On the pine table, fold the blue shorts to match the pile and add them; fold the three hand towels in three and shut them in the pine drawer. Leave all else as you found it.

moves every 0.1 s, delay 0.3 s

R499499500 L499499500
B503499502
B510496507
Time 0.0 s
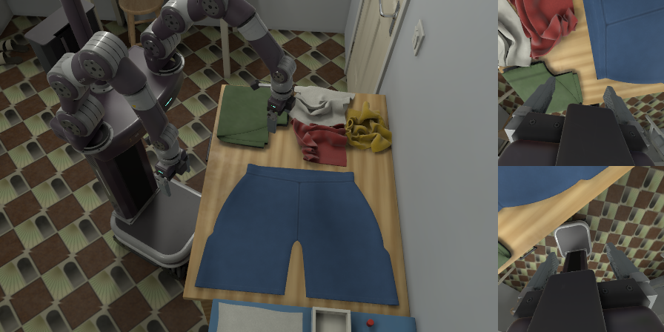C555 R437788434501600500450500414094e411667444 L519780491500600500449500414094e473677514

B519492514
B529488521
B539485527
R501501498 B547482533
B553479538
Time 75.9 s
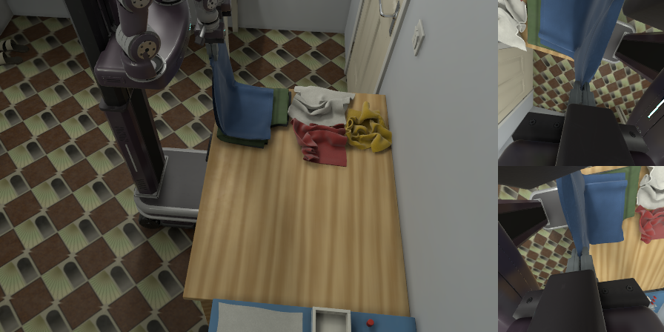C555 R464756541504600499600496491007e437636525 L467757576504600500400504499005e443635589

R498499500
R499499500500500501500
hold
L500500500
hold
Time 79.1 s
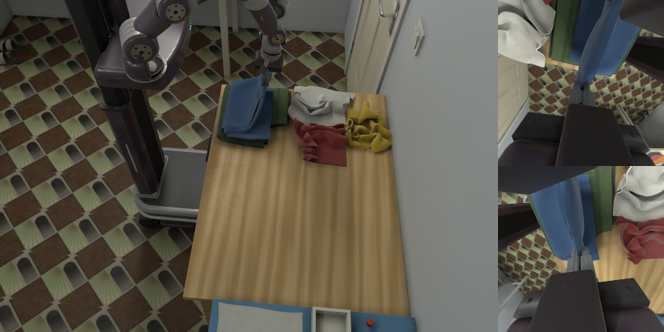C555 R511785537488599501599512490007e479671527 L514784571489599502401489499005e486669582

R516522499500500502500 L516522498500500502500
R515522499 L515523498500500502500
R514522499500500501500 L514522499
R510518498500500502500 L511518499500500501500
R507512499 L506512499
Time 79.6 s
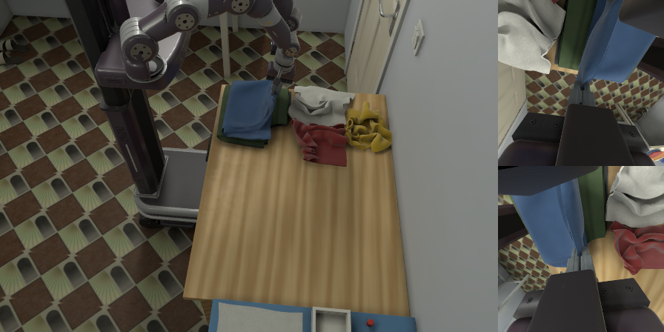C555 R520797536484599501598516490007e486686526 L524797571483599502401483499005e493684581

R503506499 L503506499
L500501500
hold
hold
R499500500
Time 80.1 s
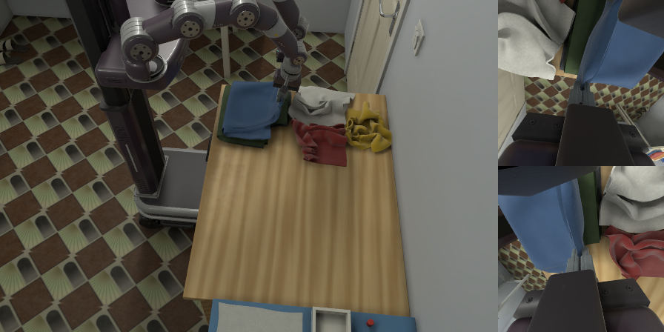C555 R524803536482598501598518490007e488694525 L528803570482598502402483499005e496692581

R499504500 L499504500
R499512500e501513500 L499512500e501515500
R498520500e501521499 L499520500e501523500
R498524500e501526499 L499524500e501527500
R499523500e501525499 L498523500e501525500
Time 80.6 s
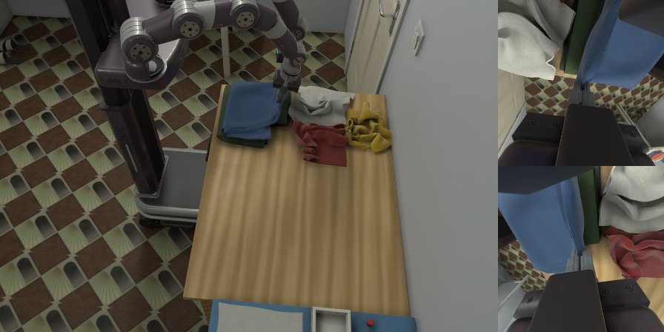C555 R524805536482598501598518490007e489697525 L527805570482598502402482499005e496694581

R499519500e501522499 L499519500e501521500
R499515500e500518499 L499515500e501518500
R499511499e500514499 L498511500e499515501
Re500509499 Le499509500
hold
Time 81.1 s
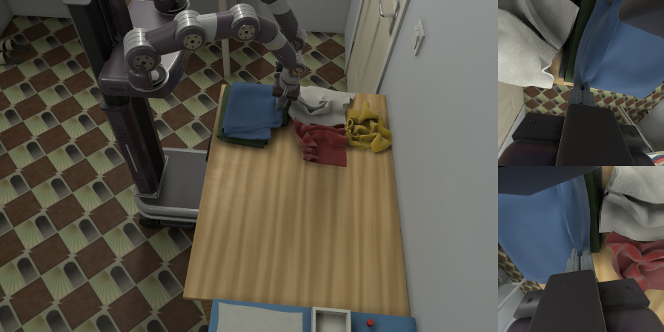C555 R524817536482598501598518491007e489708526 L527817570482598502402482499005e496706581

hold
hold
hold
R498493500 L499493500
R497484501500500499500 L498485500500500499500
R495474501500500498500 L496475500500500498500
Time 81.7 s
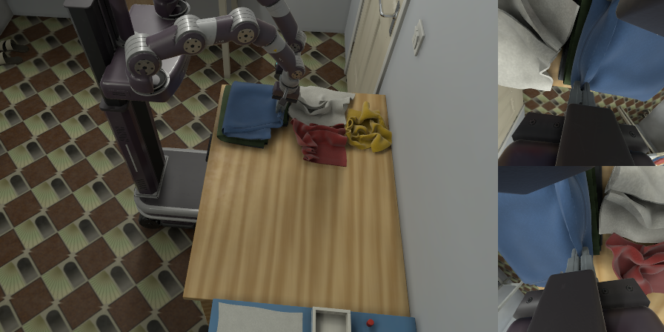C555 R524818536482598501598518491007e489710525 L527818570482598502402482499005e496707581

R493467501500500498500 L493468500500500498500
R492464501500500497500 L491464500500500498500
R490465500500500497500 L489465500500500498500
R489466500500500498500 L489466501500500498500
R488467501500500498500 L489467501500499498500
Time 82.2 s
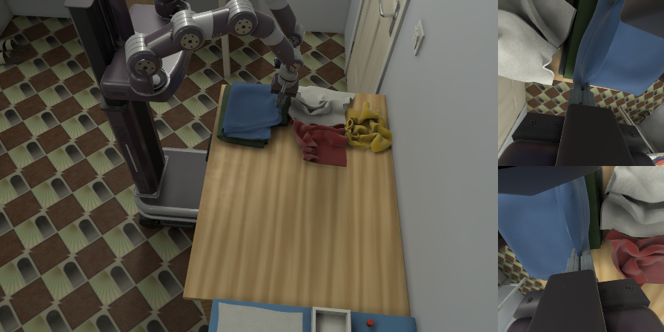C555 R522807536486599502598515491007e485696525 L526807570486599502401486499005e491694582

R487468502500500498500 L487468501500499497500
R484469502499500497500 L484469501500500497500
R481470501499500497500 L481470502500501497500
R479471501500500496500 L479471502499500497500
R477472502500500496500 L477472502499500496500
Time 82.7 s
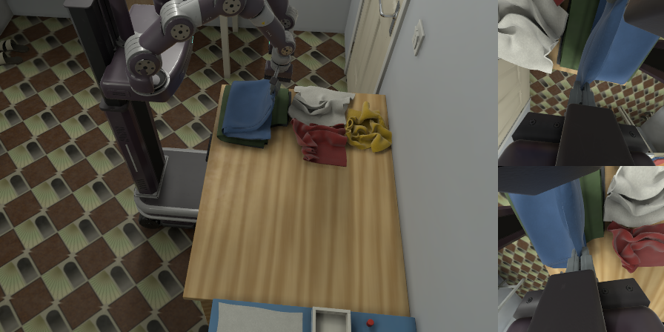C555 R516790537491600502599509490007e475679525 L520790571491600501400491498005e482677583

R475473502499500497500 L475472502500500496500
R474473502499500497500 L474473502500500497500
R474473502500500496500 L474473502500500497500
R474474502500500497500 L474474502500500497500
R474474502499500497500 L474474502500500497500
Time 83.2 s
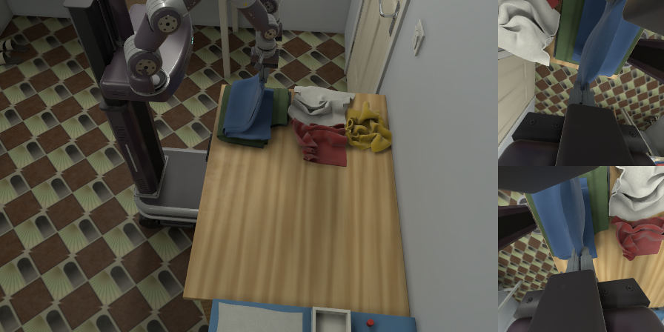C555 R505775538498600500600502490007e461663524 L508775572499600500400499499005e467662586

R474474502499500497500 L474474502500500497500
R474474502499500497500 L474473502500500497500
R474473503500500497500 L474473502500500497500
R474473503500500497500 L474473502500500497500
R474475502500500498500 L474475502500500497500
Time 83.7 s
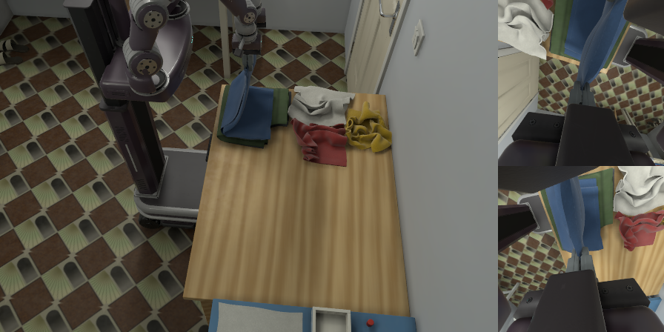C555 R491762539506600500599494490007e443652521 L495762573505600500400505499005e448651591

R473476502499500498500 L473476502500500498500
R472477502499500497500 L472477502500500498500
R471479503 L470479502500500498500
R468482503 L467482502
R465484503 L466484503500500501500
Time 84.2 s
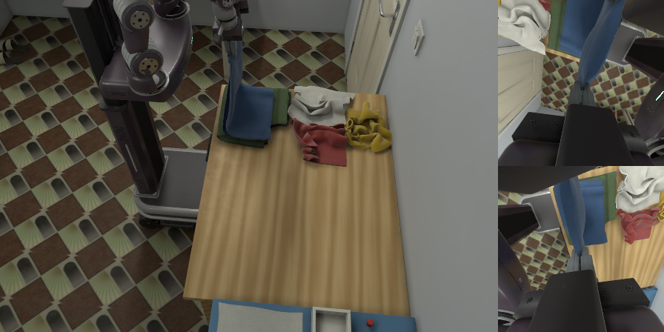C555 R478749540511599499599489490007e424645515 L481749574511599499401511499005e427645599

R469488503500500503500 L470488503500500503500
R477494503500500504500 L477494502500500504500
R488505502501500505500 L487505500500500505500
R496516500501500506500 L496517500501500506500
R500530500501500506500 L500530500501500506500
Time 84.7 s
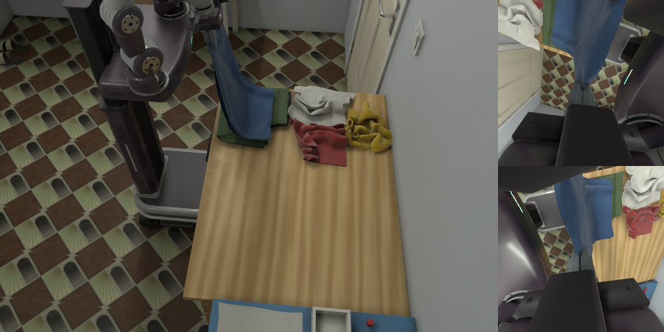C555 R461741542511599499599489490007e411644507 L465741576512599499401512499005e412645609

R501538500500500506500 L501539500500500505500
R500536500500500504500 L500537500500500504500
R499528500501500503500 L499529500
R499515500 L499515500500500501500
R499505500
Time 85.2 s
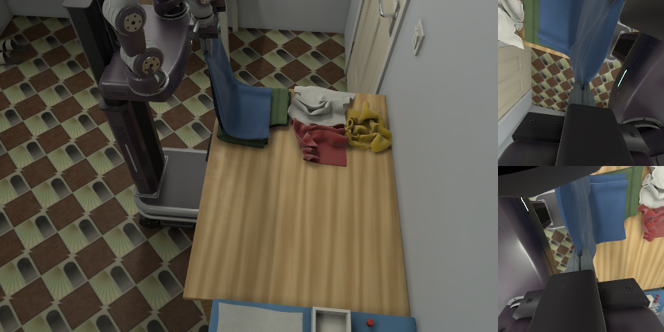C555 R459755542501600500599499490007e423646516 L463755576501600500400501499005e426645599

hold
hold
hold
hold
L501500499
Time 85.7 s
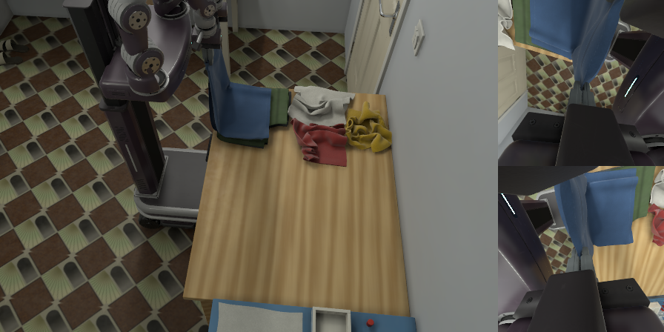C555 R459761542500600501599500490006e426647518 L463761576500600500400500499005e430646597

hold
hold
L500500500
hold
hold
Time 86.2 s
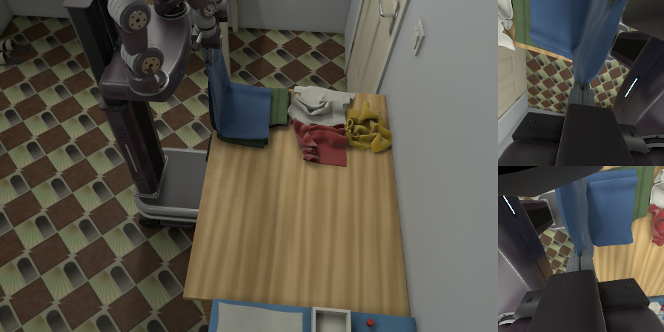C555 R459761542500600501599500490007e426647518 L463761576500600500400500499005e430646596

R505501499 L504501499
R511503499 L510503499
R518506498 L518507499
R524509497 L523509499500500499500
R526510497 L525510498
R526511498499499499500 L526511498
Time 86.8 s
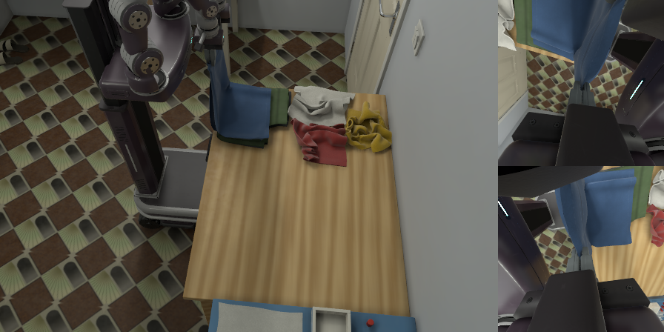C555 R463762542500600501599501490007e430648520 L467762576499600500400499499005e435647594

R525511498 L525512498
R525511498 L524512498
R525512498500500500500 L523512498499500500500
R524513498500500501500 L523512498499500501500
R524513498500500501500 L524513498500500501500
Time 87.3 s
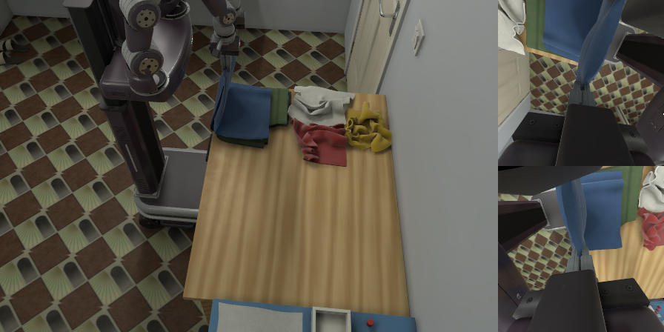C555 R477768540499600500600501491007e443653524 L480769575500600500400500499005e448652589

R524514498500500501500 L524514497501500502500
R523514497500500502500 L523514497501500502500
R523515497501500502500 L523515498500500502500
R523515498501500502500 L522515498
R522515498500500502500 L522516498500500501500
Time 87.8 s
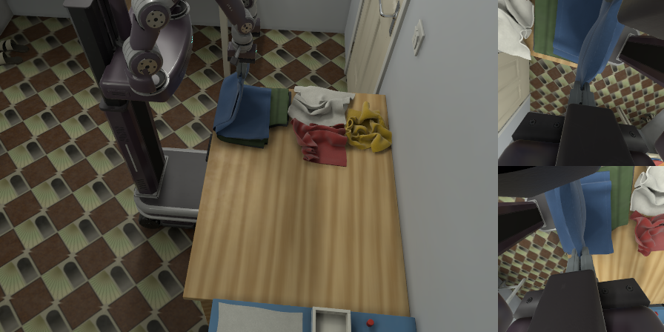C555 R490776539496600500599504491007e456661525 L494776573496600500400496499005e462660586

R521516498500500501500 L521516498500500502500
R520517498500500501500 L520517498500500502500
R521517498500500502500 L521517497500500502500
R521517498500500502500 L520518498501500502500
R520518498501500502500 L520518498501500502500
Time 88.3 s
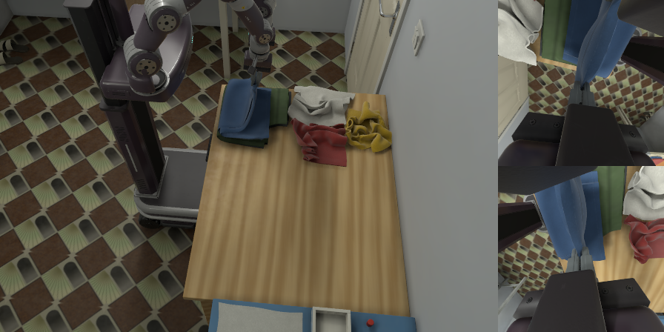C555 R502785538491600500599509491007e468671526 L506785572491600500400491499005e475670584

R519519498501500502500 L520519498500500502500
R519520499500500502500 L519519498500500502500
R518520499500501502500 L518520498500500502500
R518521498500501502500 L517521498500500502500
R516521498501500502500 L516522498500500502500
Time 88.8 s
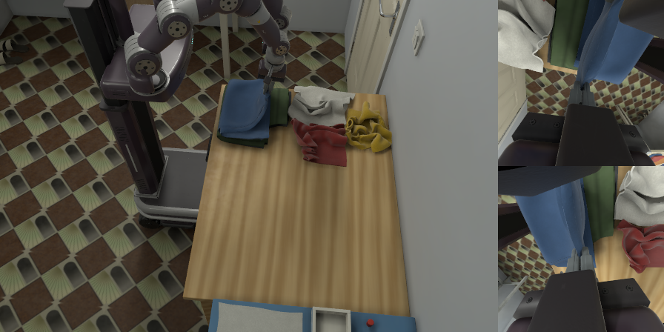C555 R513795537486599501599514491007e478685526 L517795571486599501401486499005e485683582

R515522499501500502500 L515522498500500502500
R514523499500500502500 L514523499500500502500
R513524498 L513523499500500501500
R512523498500500501500 L511523499500500501500
R508519499 L508519499500500501500
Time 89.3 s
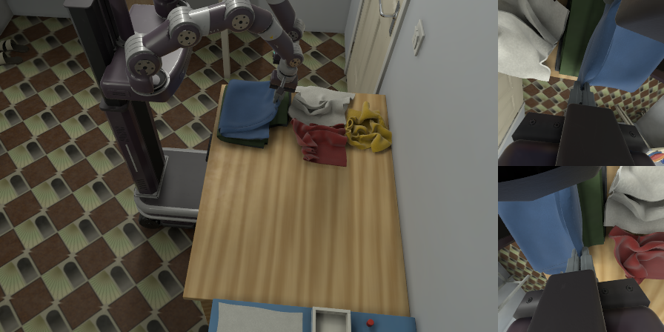C555 R522807536481598501598519491007e486701525 L526807570481598502402481499005e493698582

R505513500 L505514499
R502506500 L502506499
R500501500500500500500
hold
L499499500
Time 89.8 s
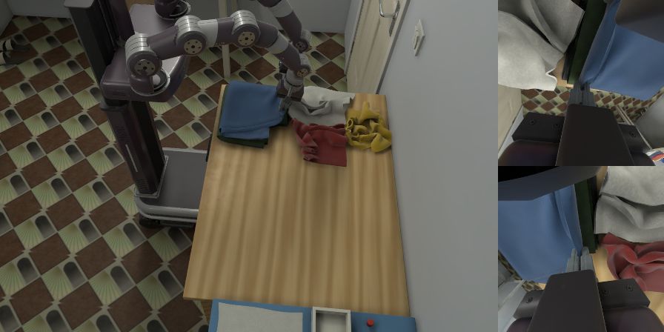C555 R527816535480598501597520491007e489712525 L530816570479598502402479499005e496710581

hold
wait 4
R499501500501500499509 L499499501500500500510
R500501500501500499531 L499500501500500499532
R500500499500500498500 L500500501500500498500
R501497499500500496504 L501497500500500497504
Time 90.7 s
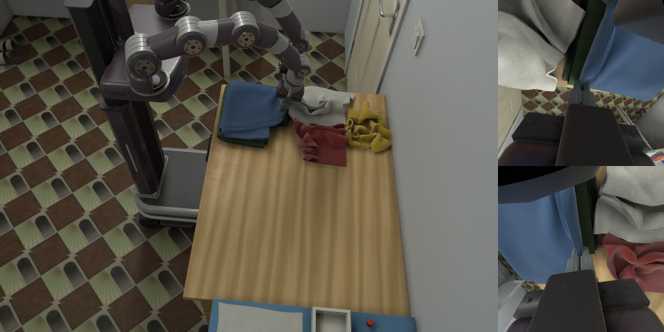C555 R527816536479598501597521491007e489712525 L530816570480598502402480499007e496709581

R501489500500500494500 L502489500500500495500
R503481500500500493500 L503481499500500493500
R502480499499500494500 L502479499500500494500
R502483499499500496500 L501483499500500496500
R501489500500500498500 L501490500500500498500
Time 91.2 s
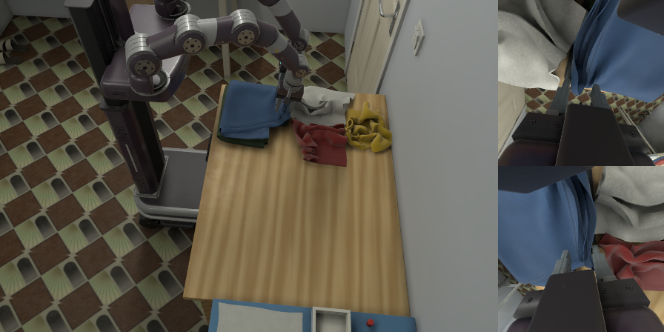C555 R528814535486599502599514491042e488706525 L531814570486599501401486499042e495704582

R500495500500500499503 L500496500500500499503
hold
hold
hold
hold
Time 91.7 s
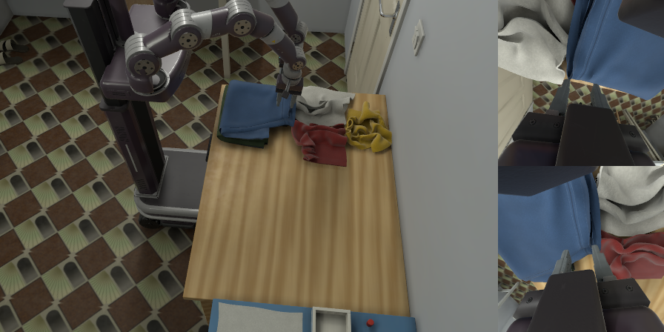C555 R529808535492600501599508491045e486701525 L532808570491600501400491499045e493699582

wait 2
B500498500
B501489500
B502475500
B504461501
R499500494 B505449501
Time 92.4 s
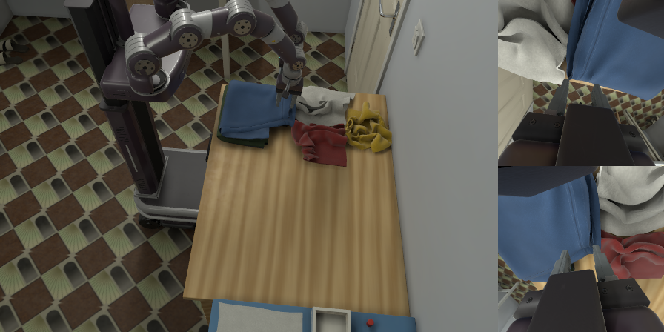C555 R529808534492600501599508490045e486701523 L532808569491600501400491499045e493699580

B505441500
B505439500
B505441501
B505447501
B504456500
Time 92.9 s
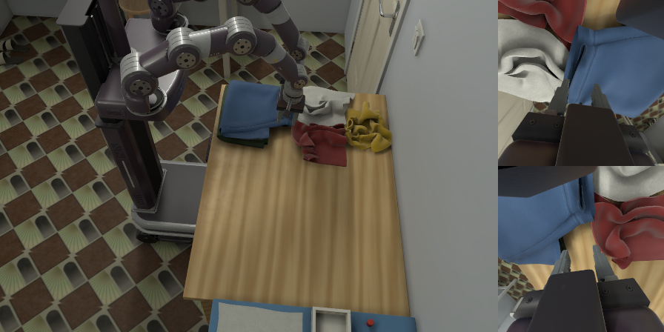C555 R529809507492600501599509491045e486701497 L532808541491600502400491499045e493699554

B503469500
B501484500
L499500504499500500500 B504494500
B513495500
B525491500
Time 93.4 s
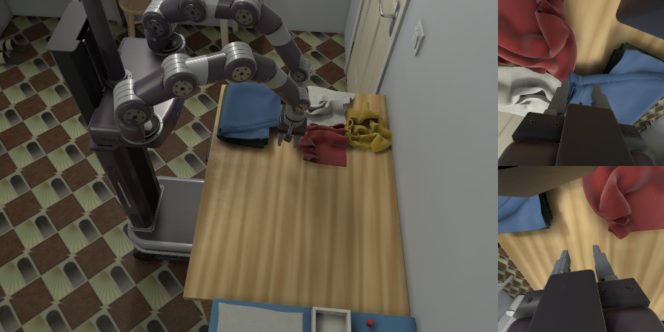C555 R529809487492600502599509491045e486701477 L532808521491600502400491499045e493699534

B536486500
B545482500
B552479500
B556478500
B557478500
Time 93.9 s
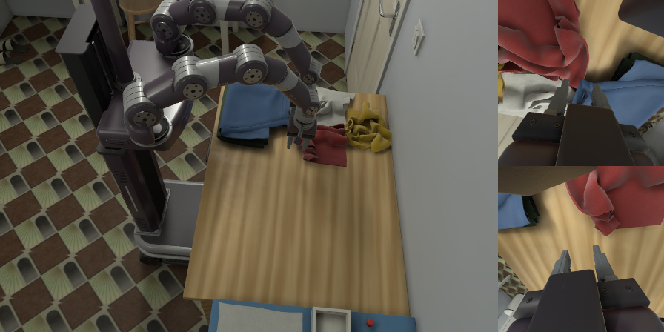C555 R542808481492600501599508491045e500702470 L545808515491600501400491499045e506700527

L498498501 B554478500
B549480500
B542483500
B533487500
B521491500
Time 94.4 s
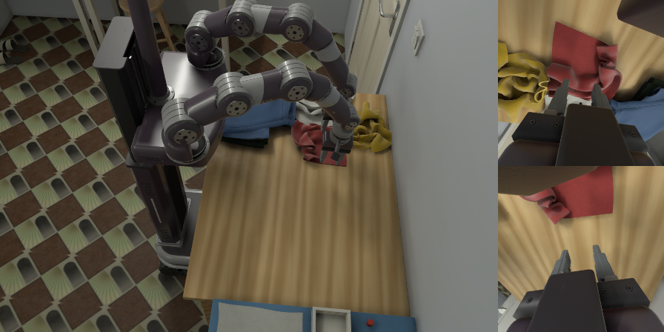C555 R570809467491600501599509491045e527701456 L573809501491600501400491499045e533699513

B509496500
hold
hold
hold
hold
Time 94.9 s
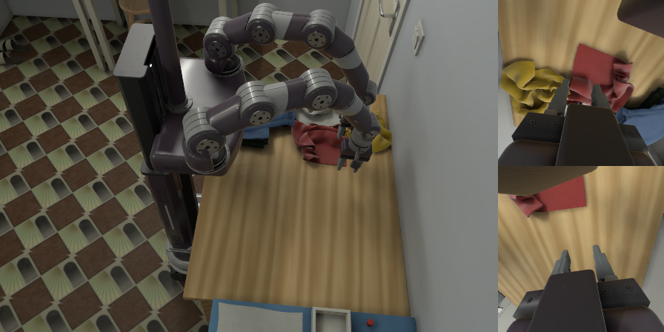C555 R579809462492600501599509491045e536701451 L582808496491600501400491499045e542698508

hold
hold
hold
hold
hold
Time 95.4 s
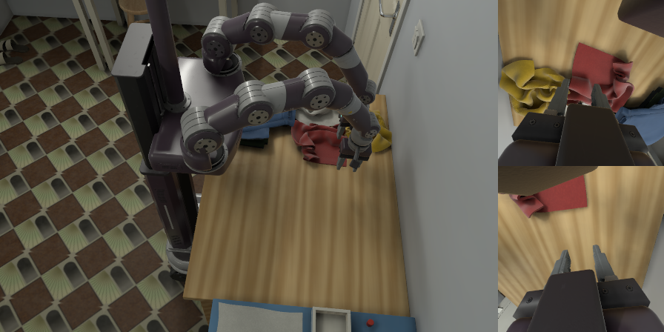C555 R579809462491600501599509491045e536701451 L582809496491600501400491499045e543699508

hold
R500499498500497500500 L497499499500503500500
R499499497500493499500 L495499499500507499500
R499499495501489498500 L492499498499512498500
R499499494501485498500 L489499498499515498500
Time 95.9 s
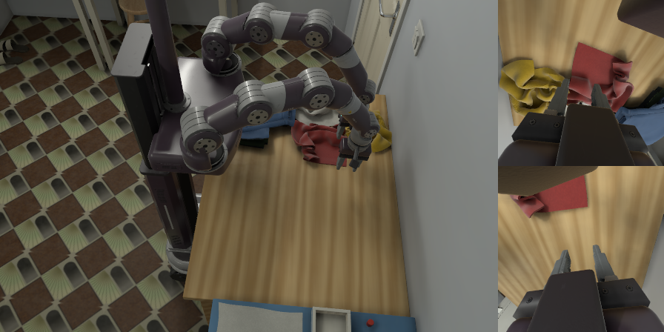C555 R579809462491600501599509492045e536701451 L581808496491600501400491500045e542699508

R500499493501484498500 L488498497499517498500
R500499493500483498500 L488499497499517499500
R500499494500483498500 L490499497499517499500
R500499494500483498500 L489500498499517499500
R501499494501484498500 L489499498499517498500
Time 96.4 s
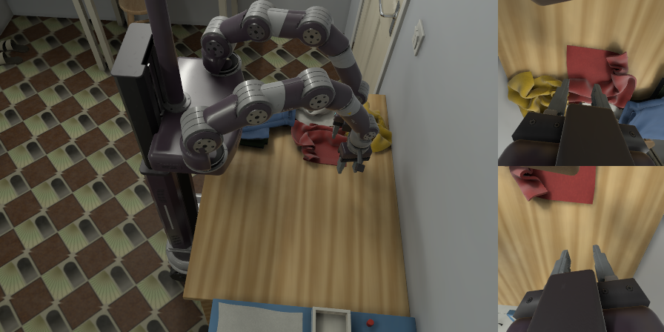C555 R579809459495600500598505518045e536700450 L577808495495600501404494527045e540695507

R500499494501484498500 L489499497499517498497
R500499494501484498500 L490499497499517498500
R500499495500483498500 L490499497499517498500
R500499495500483499500 L491499497499517498500
R500499495500484499500 L490500497499518499500
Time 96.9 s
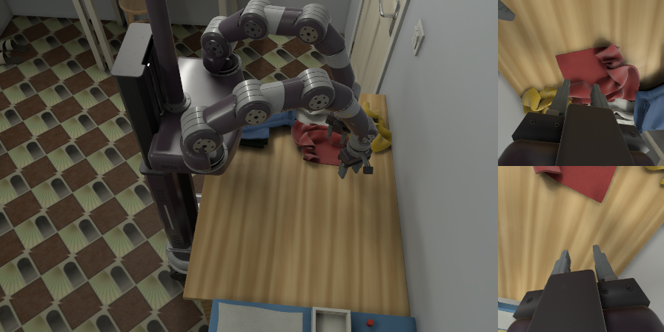C555 R580809455498600500588502547045e535699448 L572809494498600501417498555042e538692505

R500499495501484499500 L490500497500518500500
R500499496501484499500 L491500497500517500500
R500500496500485500500 L491501497500517500500
R500500496500485500500 L490502497500517500500
R500501496500485500500 L491503496500517500500
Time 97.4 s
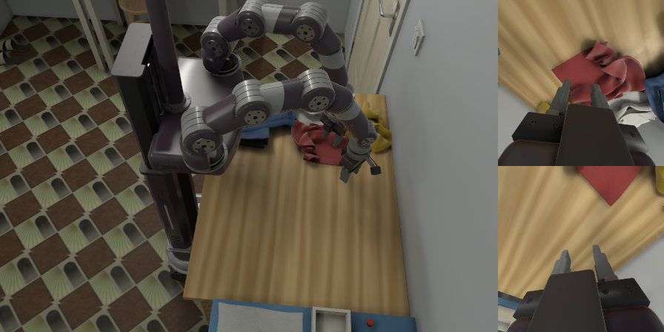C555 R580809453500600500570500571045e535698446 L567809492500600500439500579042e536691504

R500501496500484499500 L492503496500517500500
R500501496500484500500 L491504497500517500500
R500501496500485500500 L491505497500517500500
R500501497500485500500 L492506497500517500500
R500501497500485500500 L492506497499518500500
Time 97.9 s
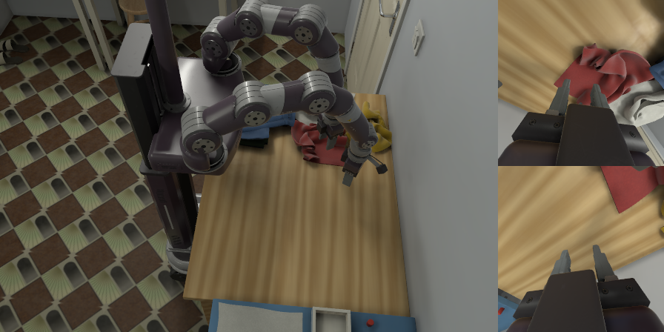C555 R581809451500600500547500588045e536699445 L563811490500600500466500594042e535691502

R500502497500485500500 L492506497499518500500
R500502497501485500500 L492506497500516500500
R500501497501488500500 L493505497500513500500
R500500498500492499500 L495503498500509500500
R500500500500495499500 L497501499500505500500
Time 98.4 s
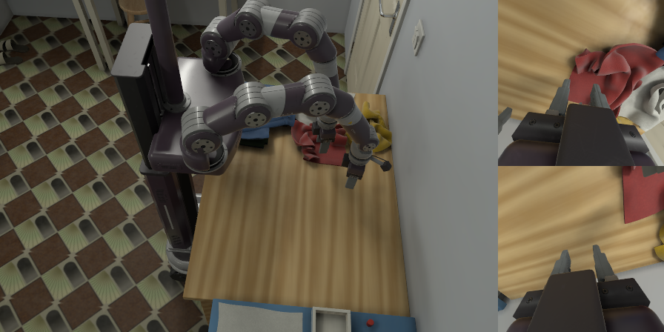C555 R581811449499600500521500598045e536700444 L559814488500600500497500600042e534693500

hold
R499499500500500500500
hold
hold
hold
L500503500
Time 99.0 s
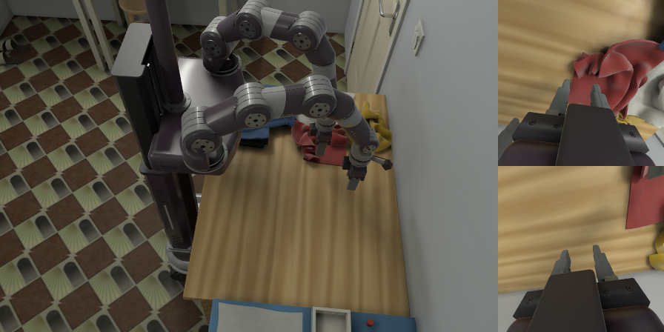C555 R582811448500600500513500599045e536701444 L558815488500600500506500600042e534694499

L500507499
L500511499
L501514499
L500517499
L499518500
L499517500
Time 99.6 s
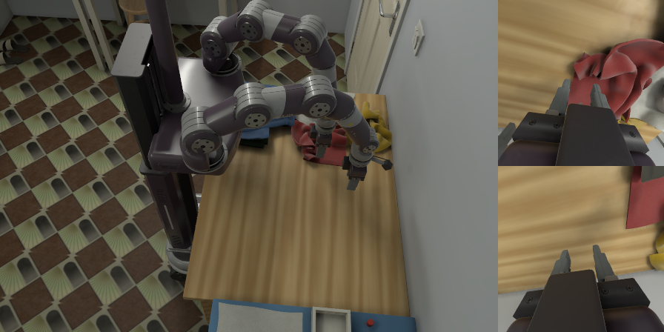C555 R582811448500600500513500599045e536701444 L559820487499600500506500600042e536698498

L500516500
L499513500
L499509500
hold
hold
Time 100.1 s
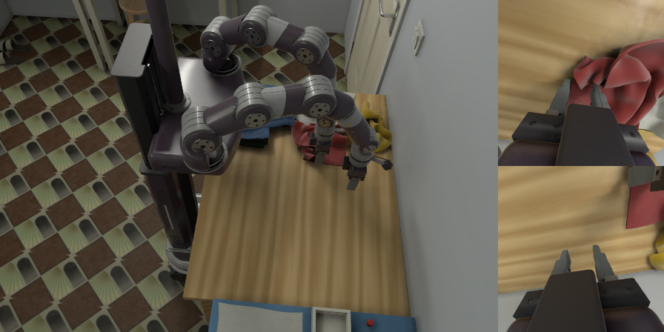C555 R582811448500600500513500599045e536701444 L559829487499600500506500600042e538707497

hold
L499500501
L499500501501500499497
L499500501503500499500
L499499500504500499496
L499499501504500499500
